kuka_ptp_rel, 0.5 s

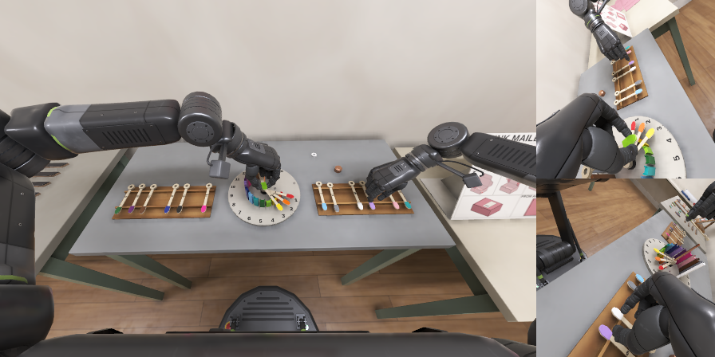R joints 101 70 -114 92 132 -73 -93, 390 -338 921, 0 1 -100, -22 97 1, 8, tips 15 30 124, 15 64 125, 6 43 74, -10 40 66, -21 39 60. L joints 100 38 -93 118 94 -52 5, 368 7 1022, 0 1 -100, -23 97 1, 3, tips 15 -34 124, 16 -59 125, 7 -43 66, -9 -41 59, -20 -38 55. Torso joints 304. Base. Head 0 49. Camera 86 -2 1390, 64 0 -77, 0 -100 0

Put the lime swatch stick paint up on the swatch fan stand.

R: PTP_REL {A1 -1.99, A2 2.57, A3 -1.70, A4 -18.25, A5 3.52, A6 -7.21, A7 -12.97}
R: GRIP(8.8)
L: PTP_REL {A1 -0.45, A2 -2.42, A3 -0.54, A4 -0.63, A5 -2.07, A6 0.70, A7 2.29}
L: GRIP(0.0)
SET_torso({t1 -1.9})
